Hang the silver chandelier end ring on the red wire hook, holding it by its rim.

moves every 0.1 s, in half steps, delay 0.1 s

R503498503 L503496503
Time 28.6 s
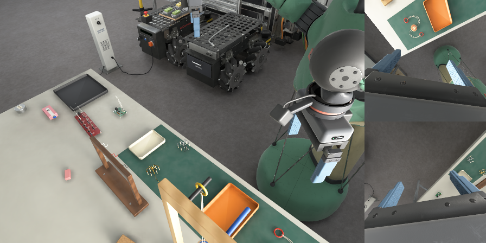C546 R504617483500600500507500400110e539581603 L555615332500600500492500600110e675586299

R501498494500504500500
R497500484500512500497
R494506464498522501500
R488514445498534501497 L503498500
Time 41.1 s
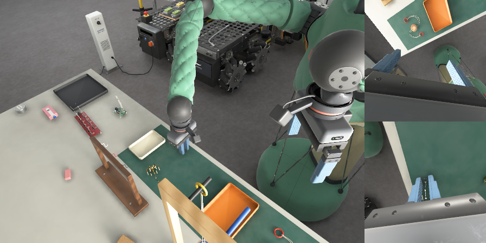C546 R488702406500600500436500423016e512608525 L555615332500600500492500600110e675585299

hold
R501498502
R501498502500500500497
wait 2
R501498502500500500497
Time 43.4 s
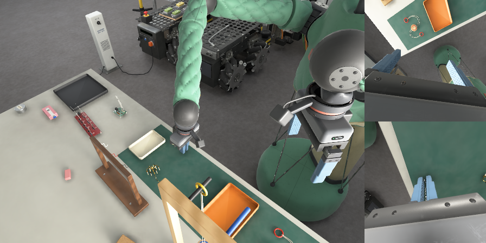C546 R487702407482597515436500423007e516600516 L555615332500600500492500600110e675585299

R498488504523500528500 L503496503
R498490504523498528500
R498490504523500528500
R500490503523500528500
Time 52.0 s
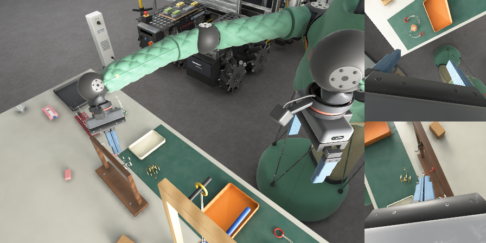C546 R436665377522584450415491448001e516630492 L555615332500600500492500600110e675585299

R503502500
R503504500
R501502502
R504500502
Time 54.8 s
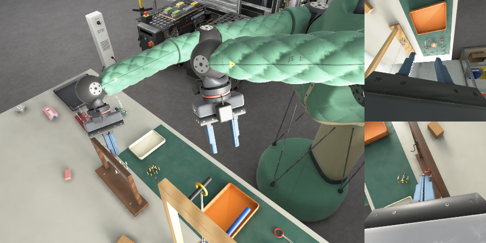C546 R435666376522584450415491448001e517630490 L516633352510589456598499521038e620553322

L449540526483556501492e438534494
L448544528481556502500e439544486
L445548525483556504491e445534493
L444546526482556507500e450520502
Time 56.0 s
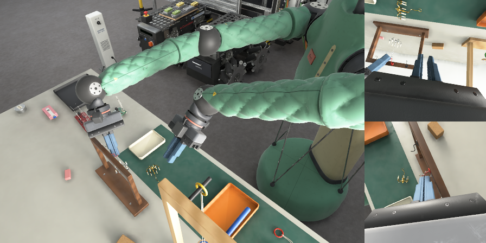C546 R435666376522584450415491448001e517630490 L473667369434565462550499413012e594571319

L409558528495556519500e451584475
L419552525498548517500e455582477
L434544518499538514500e459576482
L444534510500522510500
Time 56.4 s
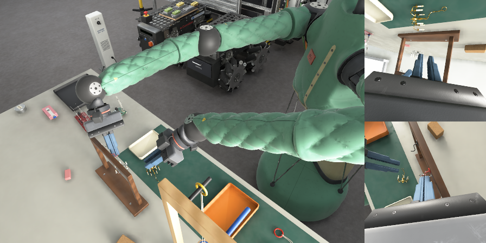C546 R435666376522584450415491448001e517630490 L453680375417555489512499401012e586585315

L444536502501510504500
L446530498
L452526495
L459520495
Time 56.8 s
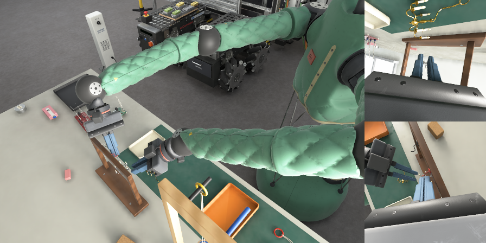C546 R435666376522584450415491448001e517630490 L443687375416553493508499400012e577590319

L463516496e459532516
L470510499e463528515
L476504499
L484496500
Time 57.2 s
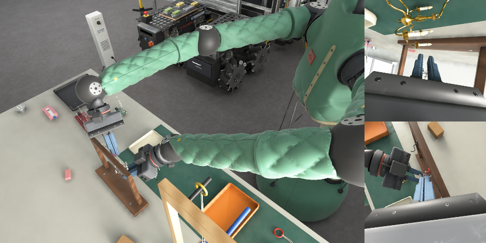C546 R435666376522584450415491448001e517630490 L434692374416553493508500400012e572593321

L491490502
L497484500
L500484500
L503484500
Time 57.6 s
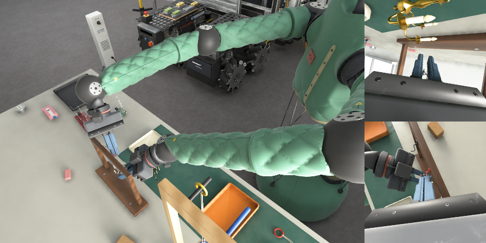C546 R435666376522584450415491448001e517630490 L433690374416553493508500400012e572592322

L501484502
L501484502
L503486503
L503488503
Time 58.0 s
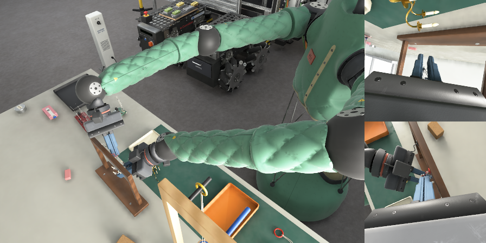C546 R435666376522584450415491448001e517630490 L433688374416553493508500400012e573590322

L501490502
L501492502
hold
hold
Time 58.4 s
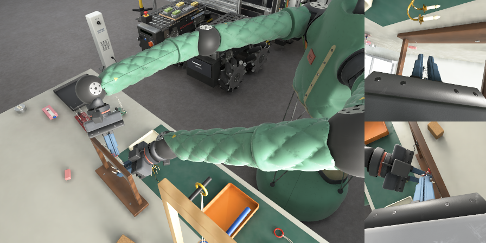C546 R435666376522584450415491448001e517630490 L433687374416553493508500400012e573589323

hold
hold
L503494503
L504492505
hold
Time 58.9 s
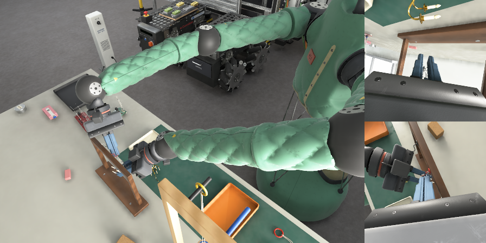C546 R435666376522584450415491448001e517630490 L433686374416553493508500400012e573589323

hold
hold
R507498505
R507498505500500500507
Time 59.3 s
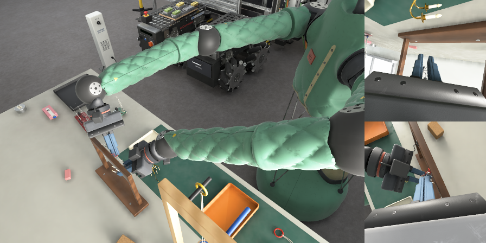C546 R435666376522584450415491448001e517630490 L433686374416553493508500400012e573589323

R507498505
hold
hold
hold
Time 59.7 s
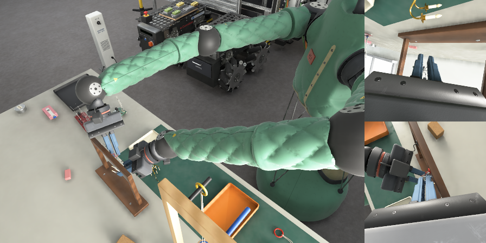C546 R435666376523584450415492448005e517630490 L433686374416553493508500400012e573589323

hold
hold
R505494509
R503490510
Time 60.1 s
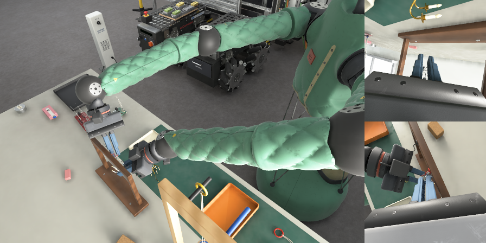C546 R435666376523584450415492448005e517630490 L433686374416553493508500400012e573589323

R501484514
R501482517
R498476523
R498472523
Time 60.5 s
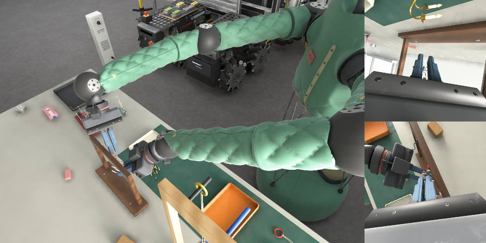C546 R434663379523584450415492448005e517629491 L433686374416553493508500400012e573589323

R499468521
R501468523
R501470520
R501476517
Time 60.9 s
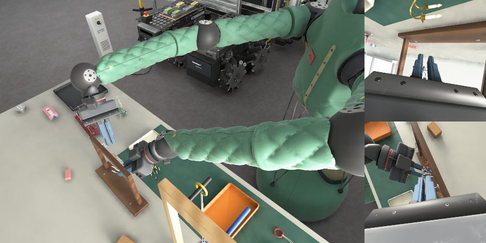C546 R432657382523584450415492448005e517626493 L433686374416553493508500400012e573589323

R505484512
hold
hold
hold
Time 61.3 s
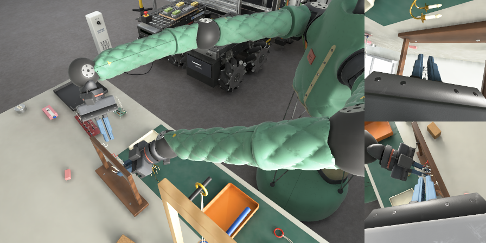C546 R432656383523584450415491448005e517625493 L433686374416553493508500400012e573589323

hold
L503498500
L503502500
L501504502
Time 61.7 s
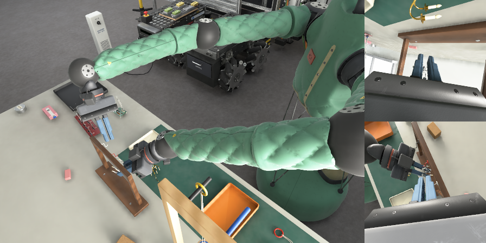C546 R432656383523584450415492448005e517625493 L433687374416553493508500400012e573589322

L501504502
L503502503
L503502503
L501504502
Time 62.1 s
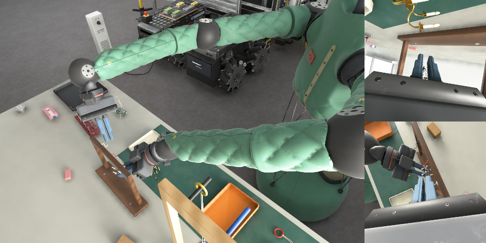C546 R432656383523584450415492448005e517625493 L433689374416553493508500400012e572590322

L501506502
L503504500
L503504500
L503504503
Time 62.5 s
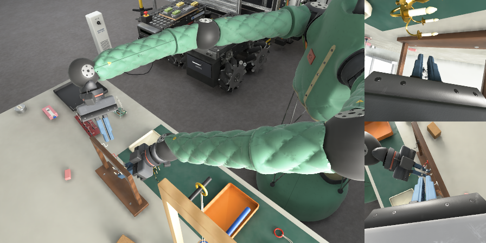C546 R432656383523584450415492448005e517625493 L433690374416553493508500400012e572592322

L503504503
L503504503
L507502502
L513498503
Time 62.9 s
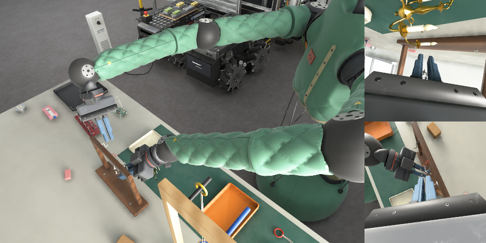C546 R432656383523584450415492448005e517625493 L434692374416553493508500400012e571593322

L523494502e502516490
L534490503
L548484505
L555476507
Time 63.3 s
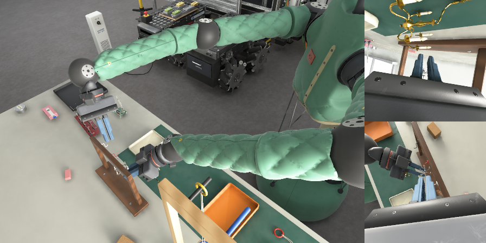C546 R432656383523584450415492448005e517625493 L440691374416553493508500400012e576593318

L556472505
L555470507
L548474505e523498487
L536480506e515504487
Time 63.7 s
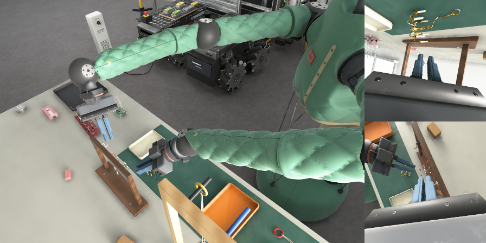C546 R432655383523584450415491448005e517625493 L451685375415553493508500400012e585590314

L521488503e502506496
hold
L503496503
hold
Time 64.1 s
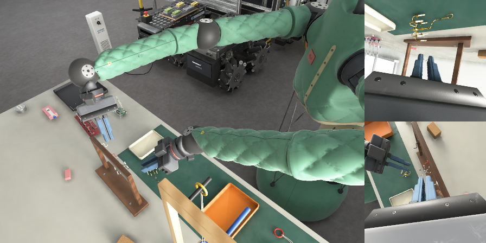C546 R432656383523584450415492448005e517625492 L454684376416553493508500400012e587589313

R508496506 L503494503
R509490511 L507490502
R510482518500500500509 L515486503500500500507
R511472530 L525478502
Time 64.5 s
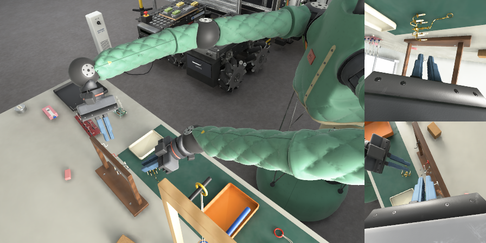C546 R432654384523584450415492447005e516624495 L455683376416553493508500400015e588589312

R514462535500500500530 L532472505500500500522
R513454541 L539466507
R515452540498500501529 L541464505500500500517
R513458538 L537468504
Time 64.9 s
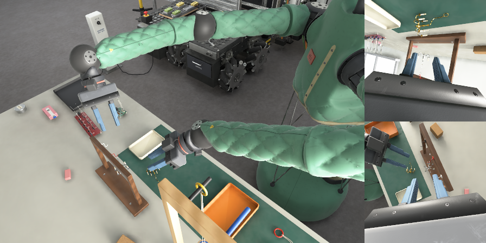C546 R435645393522584450415491448055e513620507 L464676377415553493508500400055e595585310

R511466530e501488502 L528474503e512502493
R507482518 L517486502e502506496
R504492507
hold
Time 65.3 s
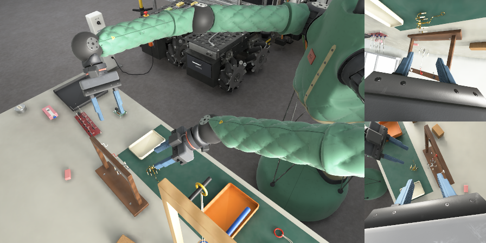C546 R435642396522584450415491448055e512618512 L466674377416553493508500400055e599585309

hold
hold
hold
R505494503
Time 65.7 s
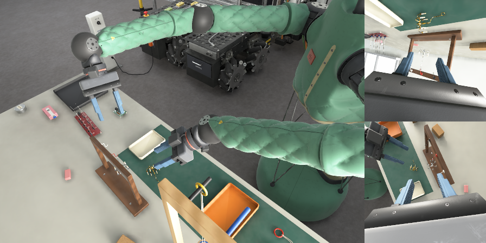C546 R435642396522584450415491448055e512618512 L466674377416553493508500400055e599584309

hold
R505496503
hold
hold
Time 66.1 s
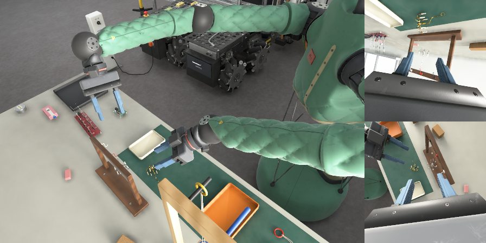C546 R436642396522584450415491448055e512618513 L466674377416553493508500400055e599585309

hold
hold
hold
hold
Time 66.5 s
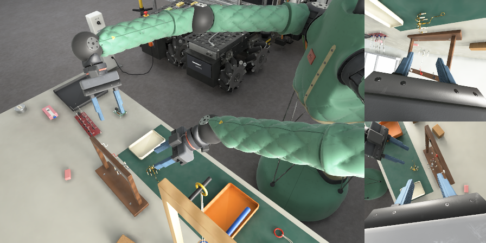C546 R436642396522584450415491448055e512618513 L466674377416553493508500400055e599585309

hold
hold
hold
hold
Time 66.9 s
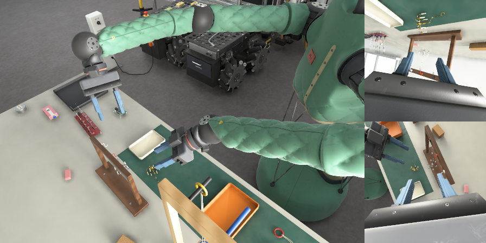C546 R436642396522584450415491448055e512618513 L466674377416553493508500400055e599585309

done
